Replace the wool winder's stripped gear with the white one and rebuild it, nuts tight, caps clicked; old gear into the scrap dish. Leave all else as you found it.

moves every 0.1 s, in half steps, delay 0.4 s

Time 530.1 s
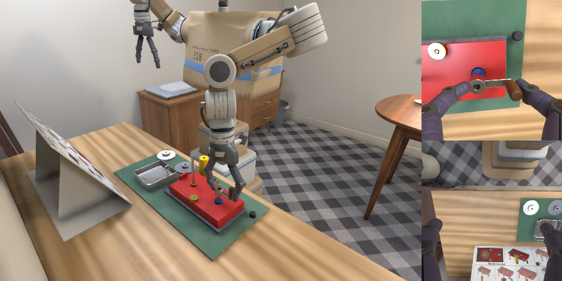C527 R435545506500600500568500427126t500426646i500574647e416466558 L507602380504600493569492428057t500538646i500464646e549508401

L505500491503534499500
L505502491503534499500
L505502491504534500500e494512499
L505504491504536500500e497514498
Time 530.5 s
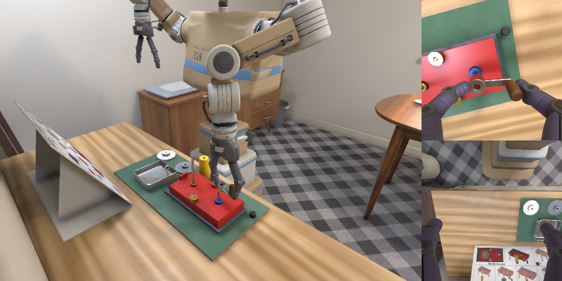C527 R435545506500600500568500427126t500426646i500574647e416466558 L508600378504600496549494413057t500538646i500464646e549507401

L505506491503536499500e494514499
L505506491503534499500e488512500
L505506491503534499500e486508501
L505506491503536499500e486510501
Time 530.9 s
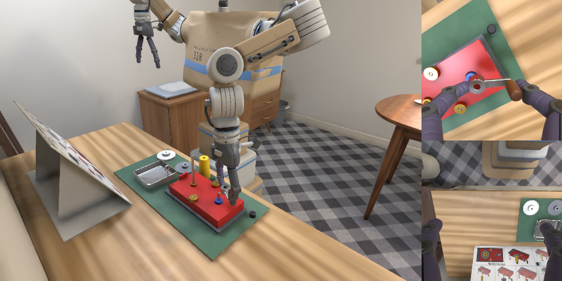C527 R435545506500600500568500427126t500426646i500574647e416466558 L509601375503600498524497403057t500538646i500464646e549508401

L505508491504534500500e487518499
L505510491504534500500
L503510490503536499500
L505512491503536499500
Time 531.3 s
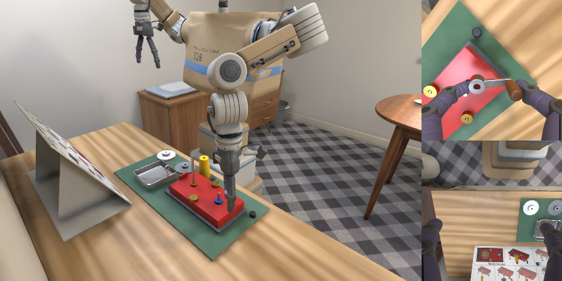C527 R435545506500600500568500427126t500426646i500574647e416466558 L510604373503600500498500400057t500538646i500464646e548510401

L504512493504534500500e479522504
L505514491503534499500
L505518491503534499500
L505522491503536499500e472530504
